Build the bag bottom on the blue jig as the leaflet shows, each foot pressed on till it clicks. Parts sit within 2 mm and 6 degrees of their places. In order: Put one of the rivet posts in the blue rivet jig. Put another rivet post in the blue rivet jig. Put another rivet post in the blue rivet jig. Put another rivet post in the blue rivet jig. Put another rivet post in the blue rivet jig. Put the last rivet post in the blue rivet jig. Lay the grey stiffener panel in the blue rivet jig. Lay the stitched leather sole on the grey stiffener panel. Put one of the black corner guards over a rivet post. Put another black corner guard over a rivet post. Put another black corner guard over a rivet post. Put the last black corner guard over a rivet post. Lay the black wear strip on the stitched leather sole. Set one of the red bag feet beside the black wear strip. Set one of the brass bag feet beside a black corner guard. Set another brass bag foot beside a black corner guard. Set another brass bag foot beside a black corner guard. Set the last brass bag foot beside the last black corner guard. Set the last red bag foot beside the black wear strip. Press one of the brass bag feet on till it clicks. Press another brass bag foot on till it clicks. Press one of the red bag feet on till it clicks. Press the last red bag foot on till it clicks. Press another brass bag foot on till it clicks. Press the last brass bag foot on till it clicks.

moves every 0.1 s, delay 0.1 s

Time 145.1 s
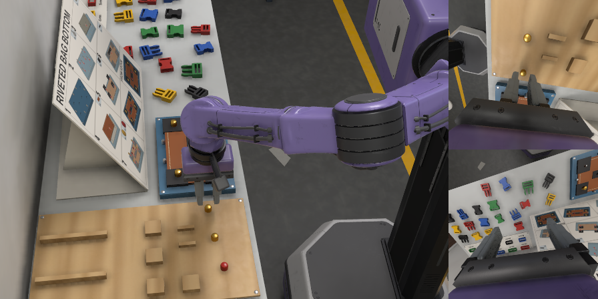C545 R465691576500600500505500400094e546616589 L495742453500600500401500488022e553648406

hold
L500511500
L500520501
L500521501
L500514500
hold
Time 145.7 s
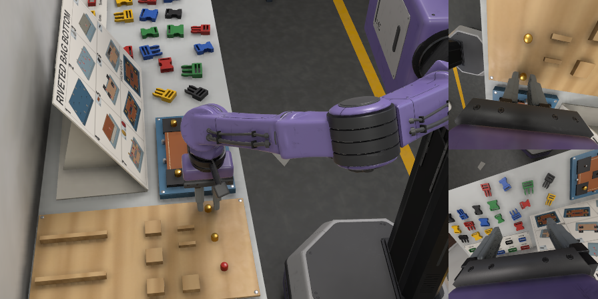C545 R465690576500600500505500400094e546616589 L495747453500600500401500488022e551650407

hold
hold
L500500500500500500478
hold
hold
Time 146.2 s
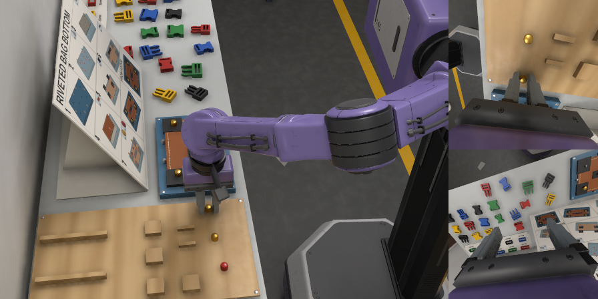C545 R465690576500600500505500400094e546616589 L495749453500600500401500488014e551651407

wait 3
L500491501
L500482503
L500471516
L500467531
L499473547
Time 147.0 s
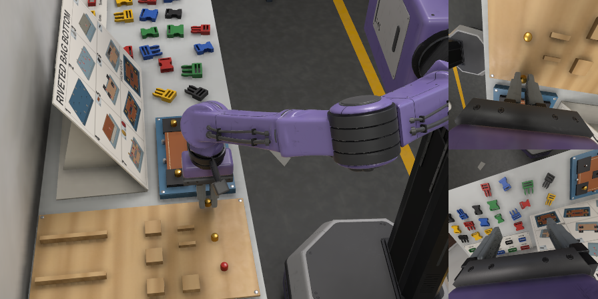C545 R465690576500600500505500400094e546616589 L495743455500600500401500488014e552648407

L498483557
L499494563
L499499564
L499500564
L499500563
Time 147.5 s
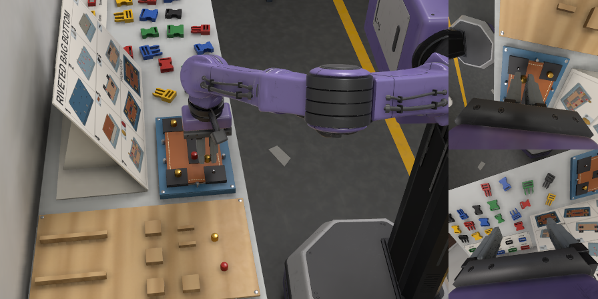C545 R465691576500600500505500400094e546616589 L494736482500600499401500488014e540646425

L499500561
L499500556
L499500548
L499500538
L500501526
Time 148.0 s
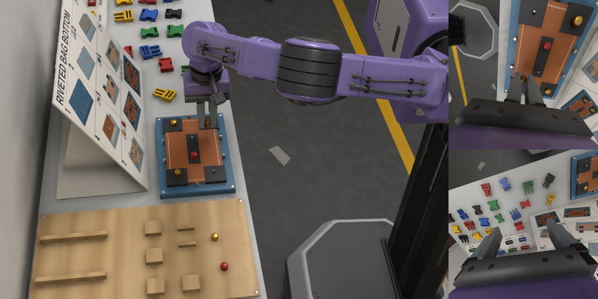C545 R465691576500600500505500400094e546616589 L493736508500600499401500488014e534649444

L500502516
hold
L500500503
hold
hold
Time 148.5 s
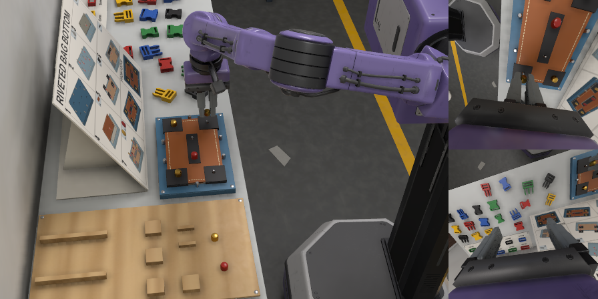C545 R465690576500600500505500400094e546616589 L493737514500600500401500488014e533650447

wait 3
L500508500
L500516500
L500518500e498507504
L500513500
L500508500
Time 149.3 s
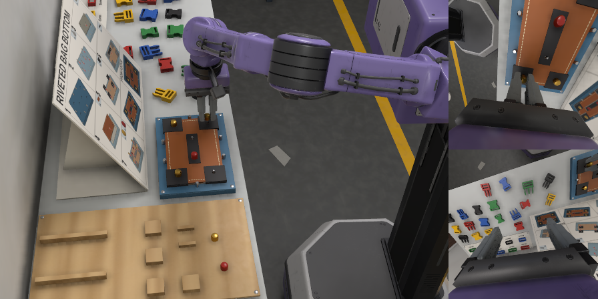C545 R465690576500600500505500400094e546616589 L493741514500600500401500488014e532652448

L501507501
hold
L500502500
hold
hold
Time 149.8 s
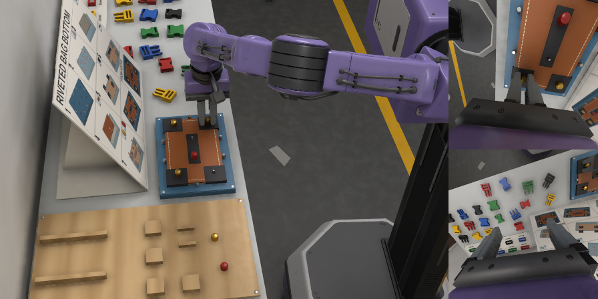C545 R465690576500600500505500400094e546616589 L493743514500600500401500488014e532653449

L500501500500500500510
L500501500500500500508
hold
hold
hold
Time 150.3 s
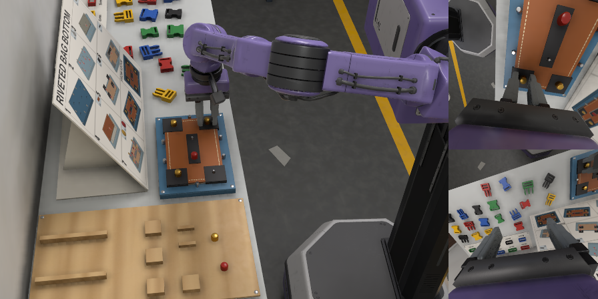C545 R465690576500600500505500400094e546616589 L493744514500600500401500488022e532653449

hold
L500493500
L500486498
L501484486
L502487472
L503491455
L503495445
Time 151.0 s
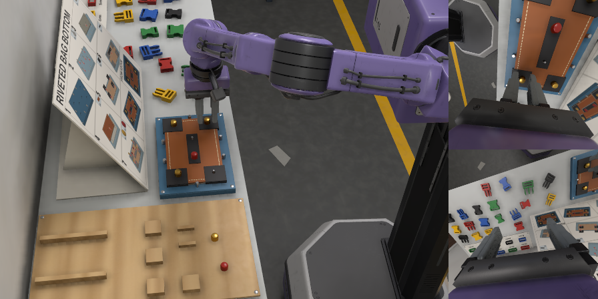C545 R465691577500600500505500400094e546616589 L493739510500600500401500488022e533649444

L504498439
L504500438
L504500438
L504500438
L504500437
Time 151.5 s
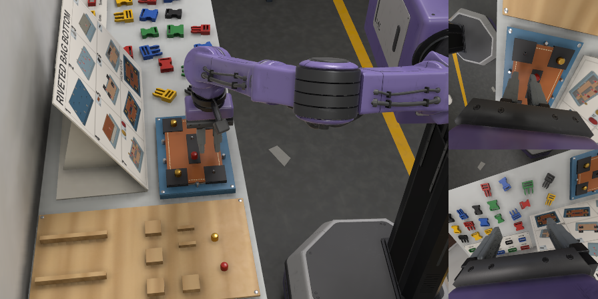C545 R465690576500600500505500400094e546616589 L495738483500600500401500488022e541646423

L504500437
L504500437
L504500439
L504501442
L504503446
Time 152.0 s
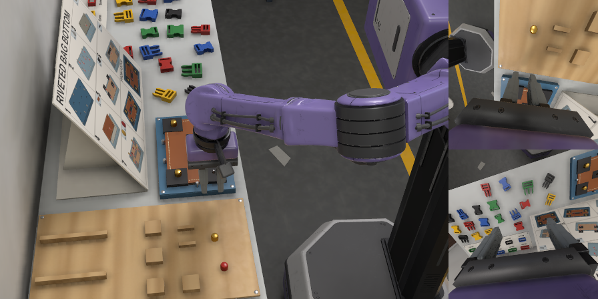C545 R465690576500600500505500400094e546616589 L497738455500600501401500488022e554646405

L503506455
L502508465
L501509478
L500508488
L500506496
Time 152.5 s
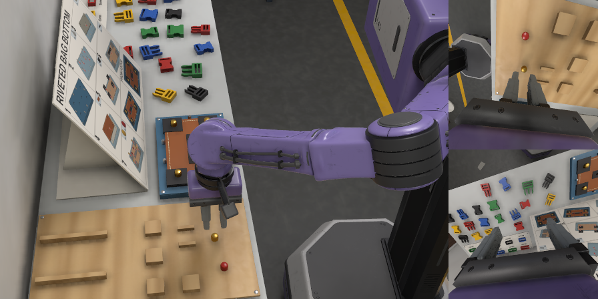C545 R465690576500600500505500400094e546616589 L499740436500600500401500488022e563648397

hold
hold
hold
L500510500
L500520500
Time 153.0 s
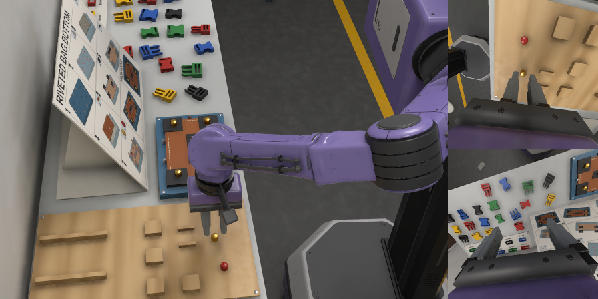C545 R465690576500600500505500400094e546616589 L499742435500600500401500488022e563649397

L500522500
L500514500
hold
hold
hold
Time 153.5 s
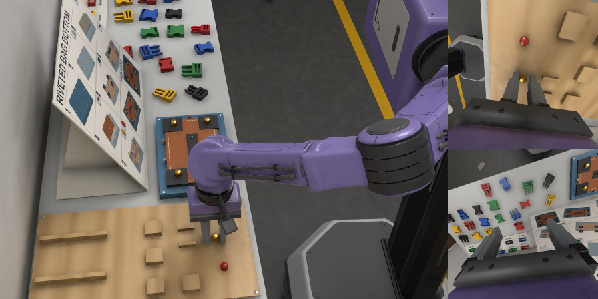C545 R465690576500600500505500400094e546616589 L499748435500600500401500488022e561652398

L500500500500500500478
hold
hold
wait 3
L500491501
L500481504
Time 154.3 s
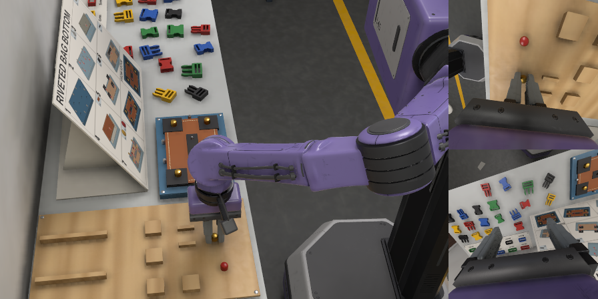C545 R465690576500600500505500400094e546616589 L499748435500600500401500488014e561651398

L500470517
L500467534e494481511
L499473551e483482521
L499485560e475487527
L499495563e472493530
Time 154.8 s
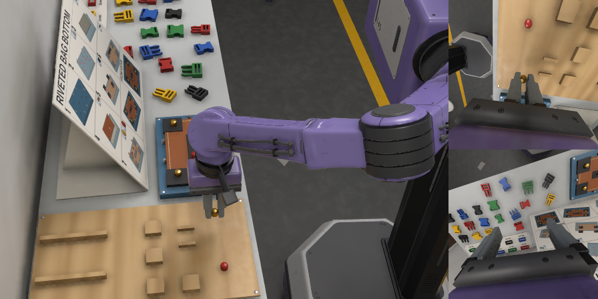C545 R465690576500600500505500400094e546616589 L498737445500600500401500488014e560646401

L499499560
L500501551
L500501541
L500501529
L500501519
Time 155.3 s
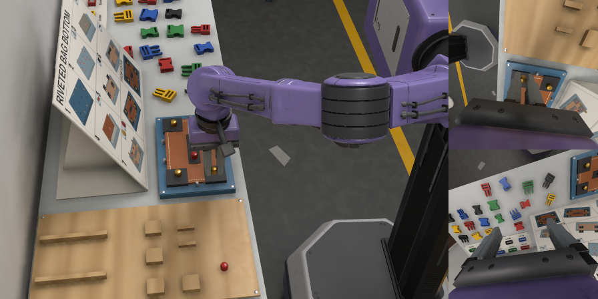C545 R465690576500600500505500400094e546616589 L498736471500600499401500488014e547644416

hold
L500501503
hold
hold
hold
hold
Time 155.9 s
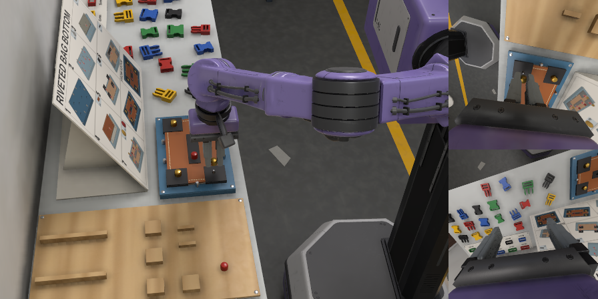C545 R465690576500600500505500400094e546616589 L498736475500600500401500488014e546644417

hold
L500508499
L500515499
L500517500
L500513500
L500509500
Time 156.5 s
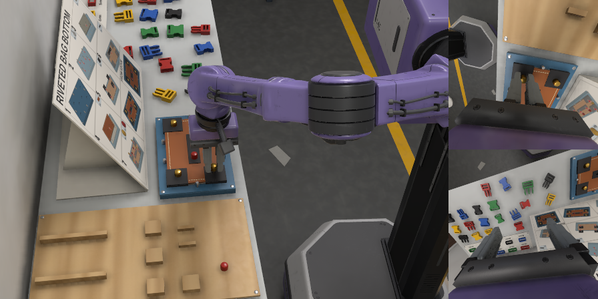C545 R465690576500600500505500400094e546616589 L497742475500600500401500488014e544647418

L501506500
L501504500
hold
hold
L500501500500500500510
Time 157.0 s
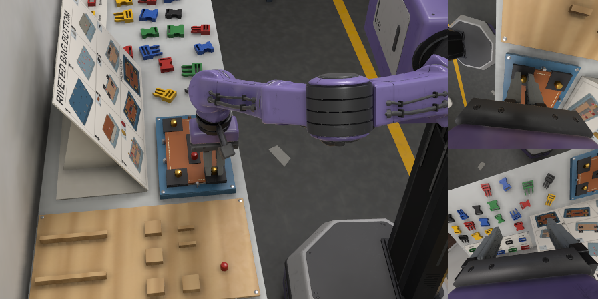C545 R465690576500600500505500400094e546616589 L498743475500600500401500488014e544648418

L500501500500500500508
hold
hold
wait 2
L500493500
L500487498
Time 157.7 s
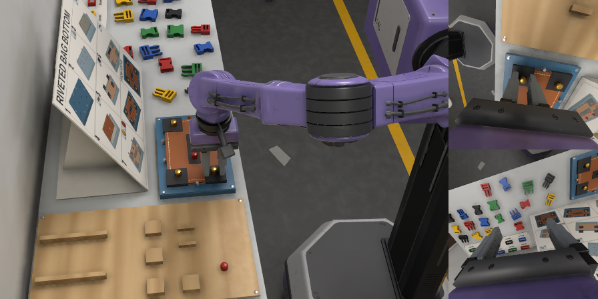C545 R465690576500600500505500400094e546616589 L498743475500600500401500488022e544648418

L502484487
L503487472
L505492455
L505496444
L506499438
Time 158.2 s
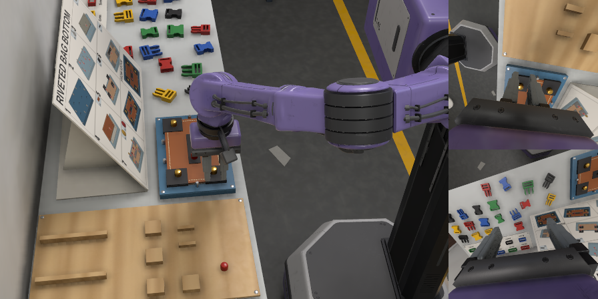C545 R465690576500600500505500400094e546616589 L499738461500600500401500488022e552645408

L506500437
L506500438
L506500439
L505501441
L505503444
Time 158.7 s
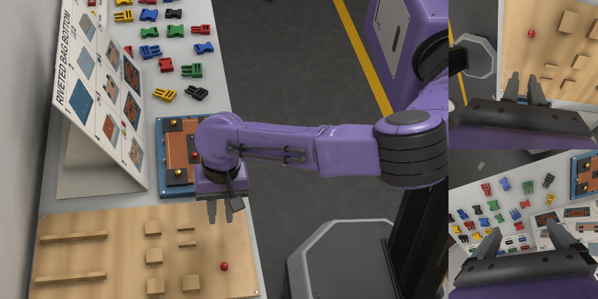C545 R465690576500600500505500400094e546616589 L502738433500600501401500488022e568648394

L504505453
L503507464
L502509478
L501509488
hold
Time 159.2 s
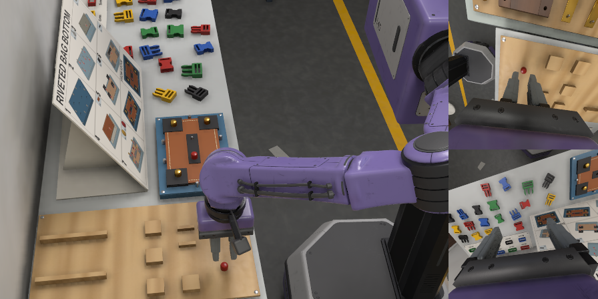C545 R465690576500600500505500400094e546616589 L504741419500600500401500488022e575651390

hold
hold
L500500500
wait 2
L500511500
L500521500
L500522500
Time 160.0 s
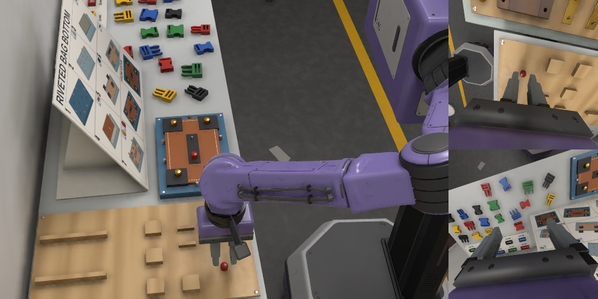C545 R465690576500600500505500400094e546616589 L504744418500600500401500488022e574651390

L500514500
hold
hold
hold
L500500500500500500478
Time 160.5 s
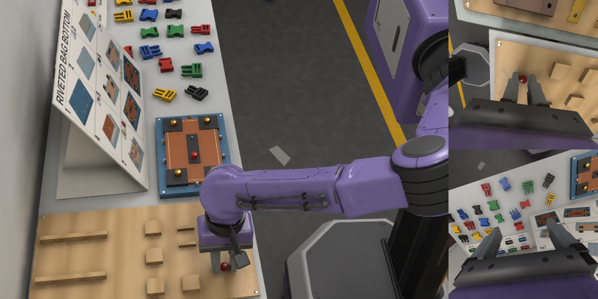C545 R465690576500600500505500400094e546616589 L504749418500600500401500488022e572653391

hold
hold
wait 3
L500491500
L499481503
L496470516
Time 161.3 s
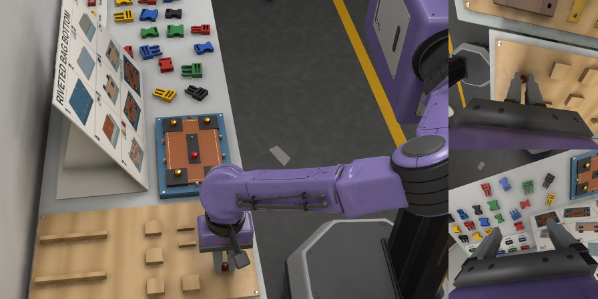C545 R465691576500600500505500400094e546616589 L504747418500600500401500488014e573652390

L494467532
L491474547
L489485557
L487494562
L486498563
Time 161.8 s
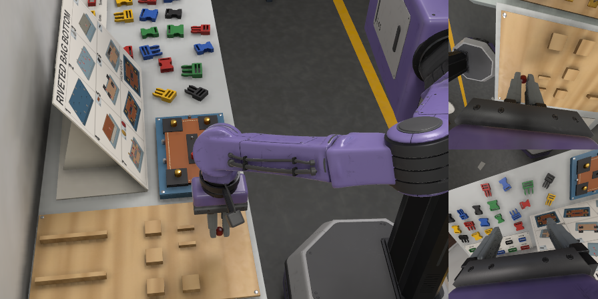C545 R465690576500600500505500400094e546616589 L501736432500600499401500488014e567647395

L486500563
L487500563
L487500564
L487500564
L486500563
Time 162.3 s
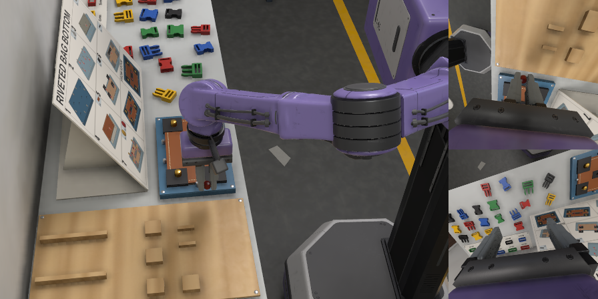C545 R465690576500600500505500400094e546616589 L494736461500600499401500488014e550645411

L486500562
L487500560
L488500556
L490500548
L491501538e490504532
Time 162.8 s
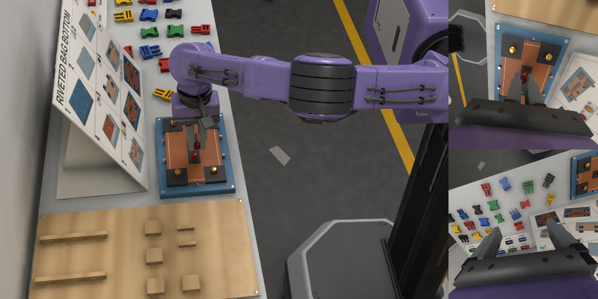C545 R465690576500600500505500400094e546616589 L488736489501600499401500488014e538647431

L494501526
L496501516
L498501508
hold
hold
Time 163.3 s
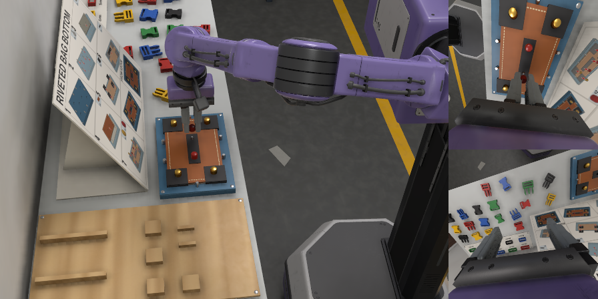C545 R465690576500600500505500400094e546616589 L485737501500600500401500488014e534649441

hold
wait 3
L500508499
L500516499
L500518500
L500513500
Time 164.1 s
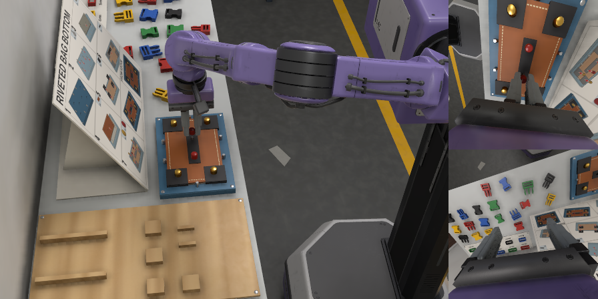C545 R465690576500600500505500400094e546617589 L485740500500600500401500488014e534650441

L500509500
L500507500
hold
hold
hold
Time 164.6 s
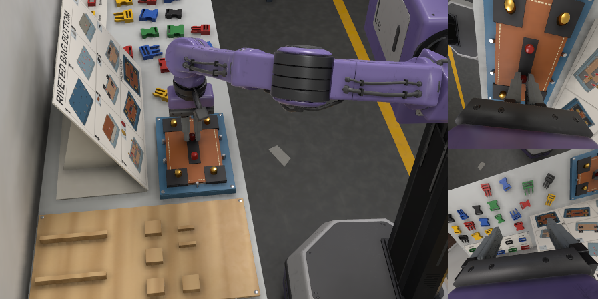C545 R465690576500600500505500400094e546616589 L485743501500600500401500488014e533653442

L500501500500500500510
L500501499500500500508
hold
hold
L501500500
hold
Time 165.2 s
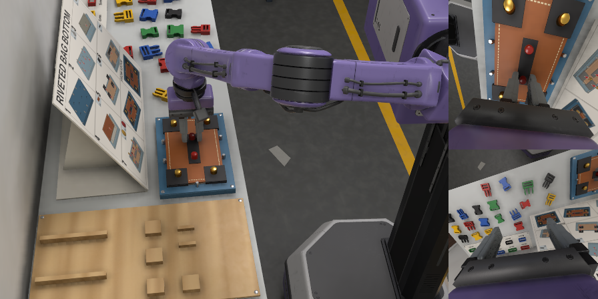C545 R465690576500600500505500400094e546617589 L485744500500600500401500488022e533653442

hold
hold
L500492500
L498484502
L489482511
L480486521
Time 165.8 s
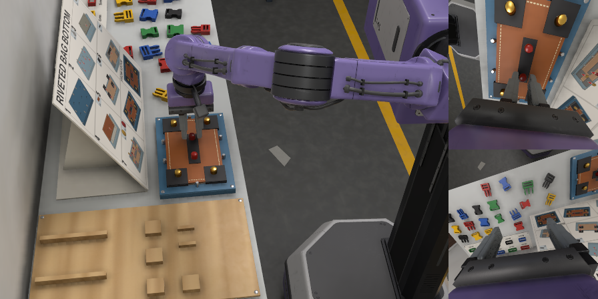C545 R465690576500600500505500400094e546616589 L484740501500600500401500488022e533652441

L474494527
L475500527500500500478
L482505519
L489506511
L496505504
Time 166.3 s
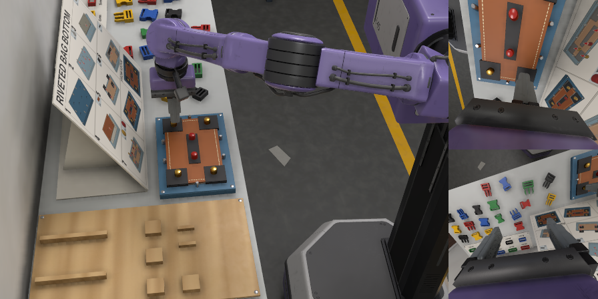C545 R465691577500600500505500400094e546616589 L474739511500600500401500488000e531656455

L499503501
hold
hold
hold
hold
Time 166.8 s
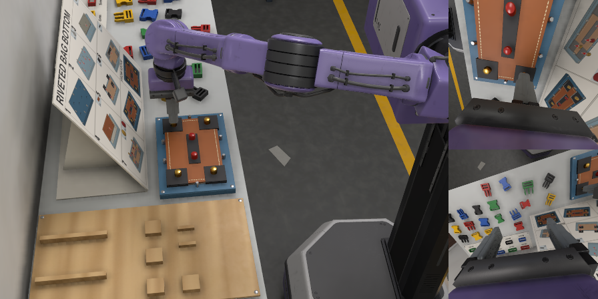C545 R465690576500600500505500400094e546616589 L474740512500600500401500488000e531658457

hold
L500502500
L500505500
L500508500
L500510500
L500512500
L500515499
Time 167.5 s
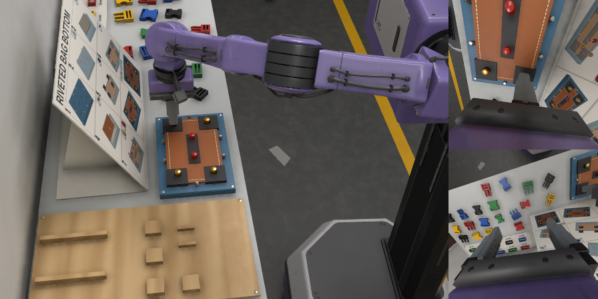C545 R465690576500600500505500400094e546616589 L474741512500600500401500488000e531658457

L500516499
hold
hold
L500505500
L501496500
L508495500
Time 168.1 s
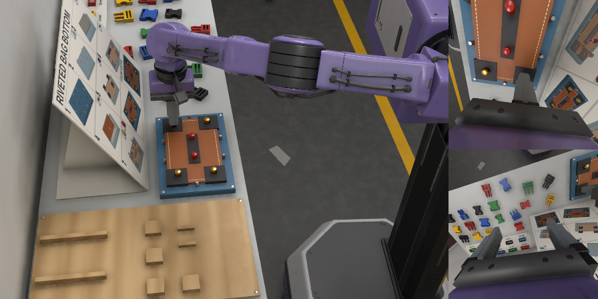C545 R466690576500600500505500400094e546617589 L474741512499600500401499488000e531659457

L516495501
L530496503
L539497505
L539499504
L532500503
